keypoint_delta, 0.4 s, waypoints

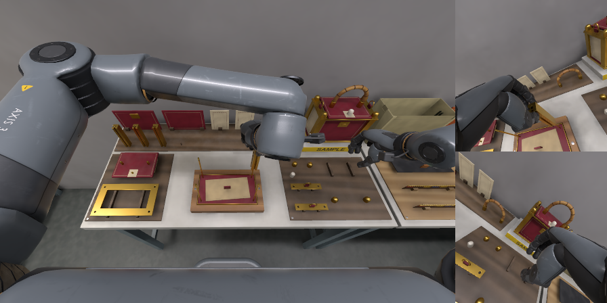R 400 477 315, 0 100 0, -1 0 100, 32, tips 17 22 123, 26 71 125, 6 71 124, -13 40 66. L 84 433 314, 3 100 5, 27 4 -96, 10, tips 17 -33 123, 25 -63 125, 6 -57 123, -14 -43 56. Base. Head 0 55. Camera 1405, 0 82 57, 100 0 0

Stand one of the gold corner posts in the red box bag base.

R500500500500500495500500504t500500500i500501500m500500500r500501499 L500560500497499510503500490t503486495i499516494m500500500r500500500 B500500500 E501500
